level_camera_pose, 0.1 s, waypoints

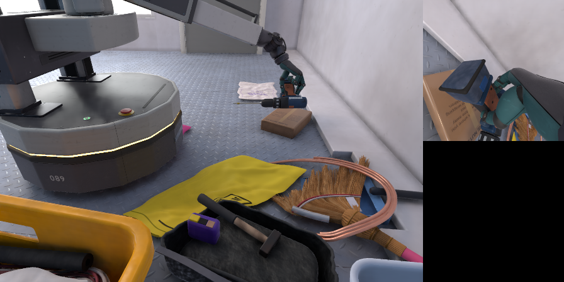R 361 384 1113, -10 96 -26, 97 4 -24, 49, tips 16 15 123, 25 78 123, 8 81 123, -8 28 65, -17 31 56. Camera 559, -1 50 86, 100 1 0
R590596528490596474597504476049t500500500i500500500m500500500r500500500l500500500

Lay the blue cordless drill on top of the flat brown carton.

R591596531488596475597505475035t501544481i497473494m498475492r500500498l501500501
